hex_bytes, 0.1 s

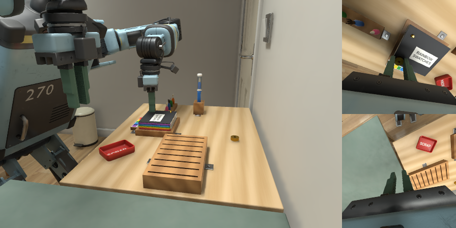R -179 121 438, 0 100 1, 39 -1 92, 17. L -72 258 812, 0 100 0, 4 0 -100, 23. Base. Camera 320, -1 33 94, 100 2 0

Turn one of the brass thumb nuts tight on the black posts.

800800800800800800D7E80080080080180081AE54800800800
